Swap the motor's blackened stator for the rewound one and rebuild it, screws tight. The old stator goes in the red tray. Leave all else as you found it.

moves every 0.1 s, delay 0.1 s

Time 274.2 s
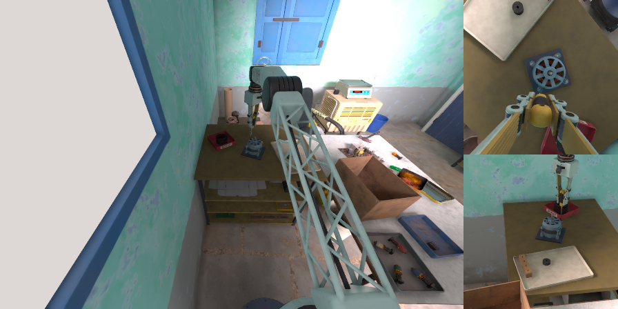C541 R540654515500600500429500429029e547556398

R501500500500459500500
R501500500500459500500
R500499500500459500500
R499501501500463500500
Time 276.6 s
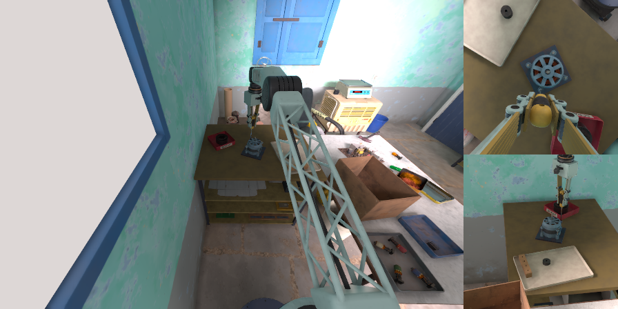C541 R540655515500600500415500447029e546555398

R500504500500517500500
R500506500500533500500
R500507500500541500500
R500507501500540500500
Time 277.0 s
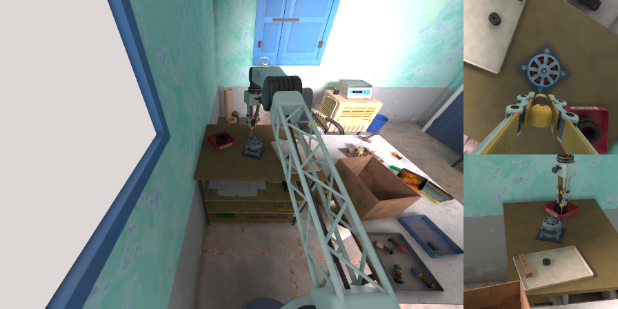C541 R540655515500600500405500469029e546555398

R500506500500526500500
hold
hold
hold
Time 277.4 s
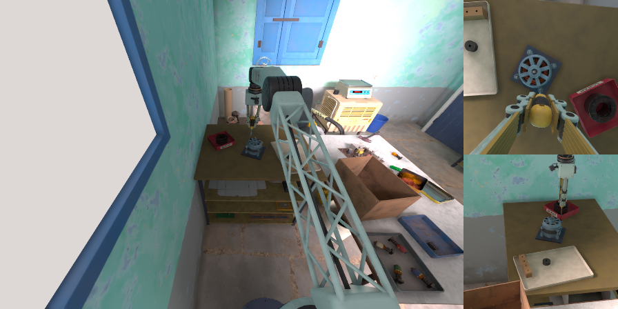C541 R540655515500600500400500506029e546555398

R500506501500518500500
R500506501500536500500
R500506501500543500500
R500506500500541500500
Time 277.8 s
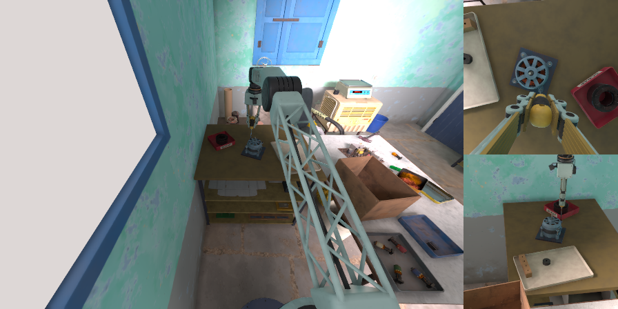C541 R540655515500600500405500530029e546556398

R500506500500527500500
R500506500500511500500
hold
hold
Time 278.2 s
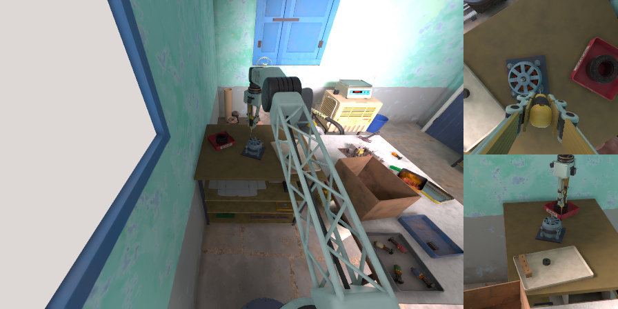C541 R540655515500600500422500563029e546556398

R501506500500519500500
R501506500500536500500
R500506501500544500500
R500506501500542500500
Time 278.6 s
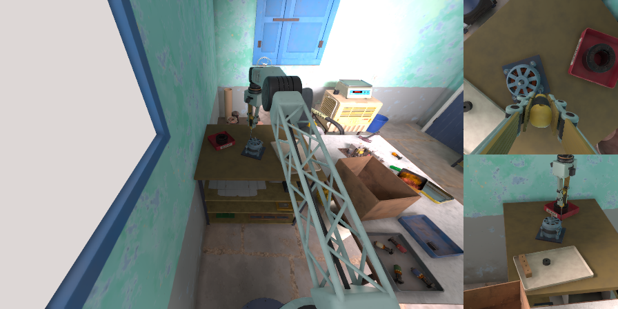C541 R540655515500600500440500580029e546555398

R500506500500527500500
R500506500500511500500
hold
hold
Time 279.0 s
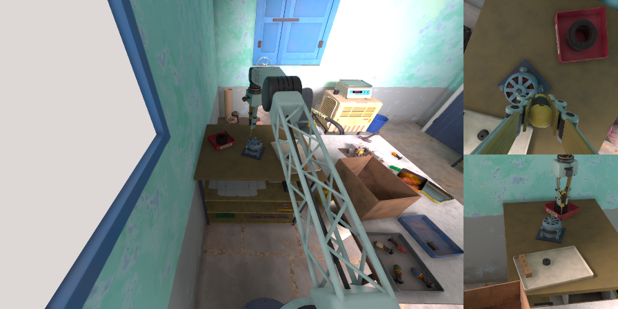C541 R540655515500600500473500596029e546556398

R501506500500520500500
R501506500500538500500
R501506500500545500500
R500506500500545500500
